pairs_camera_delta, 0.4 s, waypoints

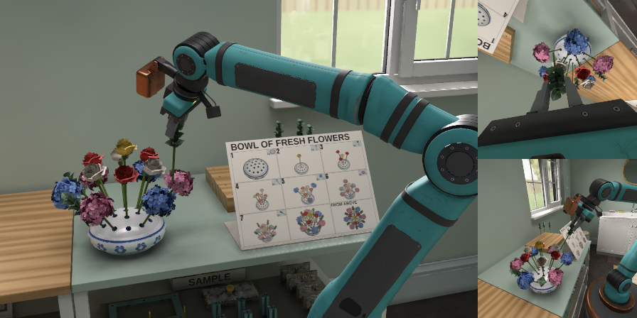R -152 -73 1248, -30 63 72, -48 55 -69, 29. Base. Camera 1423, -1 -95 -30

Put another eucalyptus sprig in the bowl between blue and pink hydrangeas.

position x=-79 y=+68 z=-49 rotation rx=+6.6 ry=-2.0 rz=+2.5 grip=-4 | base forward=+0 left=+0 turn_left=+0.0
